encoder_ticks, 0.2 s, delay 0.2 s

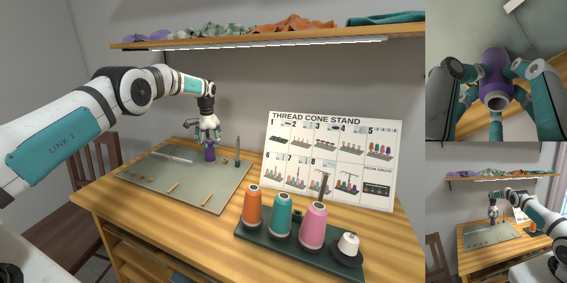R joints -3 66 39 0 71 4, 817 46 102, 7 0 -100, 100 0 7, 40, tips 0 -28 147, 26 -8 147, 16 22 147, -17 23 146, -26 -8 147. Torso joints 643. Base. Camera 106 -348 490, 80 42 -42, 45 -89 -3
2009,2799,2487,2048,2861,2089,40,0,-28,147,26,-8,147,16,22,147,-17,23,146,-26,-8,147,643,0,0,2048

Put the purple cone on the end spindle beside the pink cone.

2031,2724,2569,2049,2854,2058,25,0,-18,143,13,-4,141,6,8,140,-9,12,141,-12,-4,140,643,0,0,2048
